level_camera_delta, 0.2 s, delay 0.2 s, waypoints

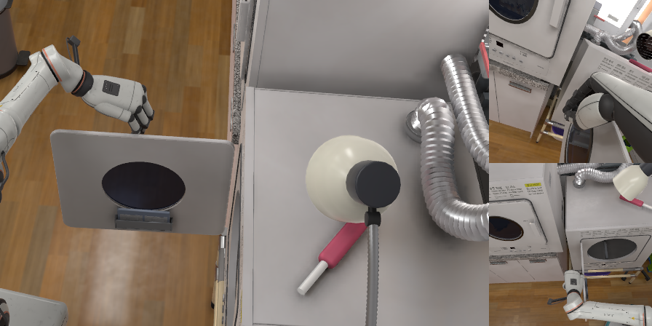R -145 1478 1353, 23 95 20, 97 -21 -13, 0, tips 20 63 175, 30 74 178, 6 72 177, -18 74 173, -38 76 154. Camera 2492, 7 77 64, 100 -9 0

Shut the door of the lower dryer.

R475501402498512500501t504524488i498484492m499494497l500500500
